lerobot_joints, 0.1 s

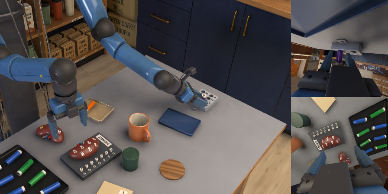R joints -19 31 82 0 -113 19, 577 -46 167, 0 0 -100, 0 -100 0, 94. L joints 18 25 52 -55 -51 -103, 610 540 46, 28 77 -58, -94 35 0, 42. Torso joints 730. Base. Camera 1376 -391 988, -60 49 -63, 59 80 6
{"right_j1.pos": -18.8, "right_j2.pos": 30.7, "right_j3.pos": 82.1, "right_j4.pos": 0.0, "right_j5.pos": -112.9, "right_j6.pos": 18.8, "right_grip.pos": 100, "left_j1.pos": 18.2, "left_j2.pos": 25.3, "left_j3.pos": 51.9, "left_j4.pos": -54.8, "left_j5.pos": -51.3, "left_j6.pos": -102.8, "left_grip.pos": 45, "t1.pos": 730.3, "forward.pos": 0.0, "left.pos": 0.0, "turn_left.pos": 0.0}

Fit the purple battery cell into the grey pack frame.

{"right_j1.pos": -18.8, "right_j2.pos": 30.8, "right_j3.pos": 82.1, "right_j4.pos": 0.0, "right_j5.pos": -112.9, "right_j6.pos": 18.8, "right_grip.pos": 100, "left_j1.pos": 18.3, "left_j2.pos": 25.3, "left_j3.pos": 52.0, "left_j4.pos": -54.7, "left_j5.pos": -51.3, "left_j6.pos": -102.9, "left_grip.pos": 45, "t1.pos": 730.4, "forward.pos": 0.0, "left.pos": 0.0, "turn_left.pos": 0.0}
